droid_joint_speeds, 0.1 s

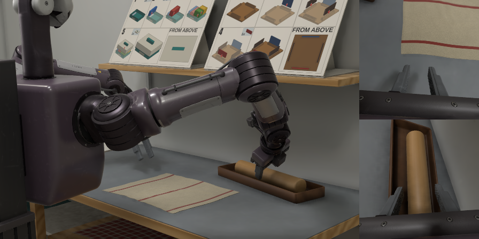R joints -57 126 34 91 -15 16 61, 654 -279 54, 55 42 -72, 83 -35 43, 58. L joints 113 29 -131 72 -43 54 45, 591 130 63, -12 -52 -85, -98 22 0, 33. Torso joints 610. Base. Camera -882 -1075 521, 80 58 -18, 58 -81 -4

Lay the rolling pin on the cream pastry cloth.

[-0.22, 0.11, 0.06, -0.28, 0.03, 0.25, 0.18, 0.47, 0.01, 0.01, 0.00, 0.01, 0.00, -0.01, 0.00, 0.70, 0.000, 0.000, 0.000, 0.00]
